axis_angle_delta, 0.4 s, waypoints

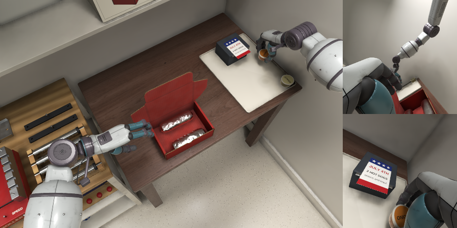R 734 -653 830, 1 0 -100, 97 -25 1, 44, tips 22 26 153, 30 90 154, 5 92 154. L 612 48 946, -4 -59 -80, 3 80 -59, 70, tips 21 -13 153, 30 -103 155, 6 -103 154. Base. Camera 263 86 1754, 42 -20 -89, -51 -86 -5

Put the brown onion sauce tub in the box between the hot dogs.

right position: -1.7 3.3 6.0; rotation: 0.24 0.09 0.97 0.6; gripper: 3.0; thumb: 0.1 1.4 -0.3; index: 0.0 -1.0 -0.2; middle: 0.0 -0.7 -0.2
left position: 0.0 0.0 0.0; gripper: 7.1; thumb: 0.0 0.0 0.0; index: 0.0 0.0 0.0; middle: 0.0 0.0 0.0
base: 0.0 0.0 0.0
